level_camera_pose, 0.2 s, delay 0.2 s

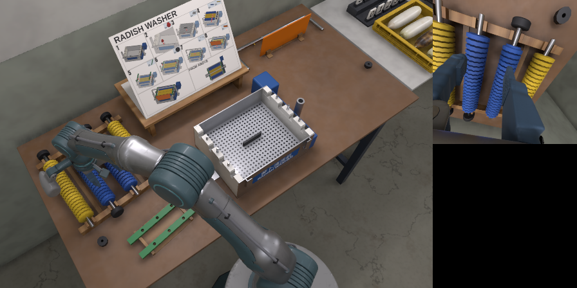R -374 1070 510, 0 100 1, -77 0 -64, 68. Base. Camera 1172, 0 86 52, 100 0 0
R407768378500600501423500436068 B500500500

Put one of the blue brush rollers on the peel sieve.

R407767378500600500423500436069 B496512500
